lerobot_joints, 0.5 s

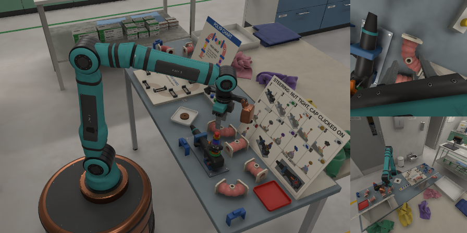R joints 48 0 103 0 77 24, 456 -434 930, -1 0 -100, 95 31 -1, 53. Base. Camera -420 -1108 1848, 52 58 -63, 74 -67 0
{"j1.pos": 47.6, "j2.pos": -0.4, "j3.pos": 103.3, "j4.pos": -0.2, "j5.pos": 77.3, "j6.pos": 24.4, "grip.pos": 48, "forward.pos": 0.0, "left.pos": 0.0, "turn_left.pos": 0.0}

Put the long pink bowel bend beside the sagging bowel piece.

{"j1.pos": 47.4, "j2.pos": 0.0, "j3.pos": 105.1, "j4.pos": -0.2, "j5.pos": 75.1, "j6.pos": 24.5, "grip.pos": 48, "forward.pos": 0.0, "left.pos": 0.0, "turn_left.pos": 0.0}
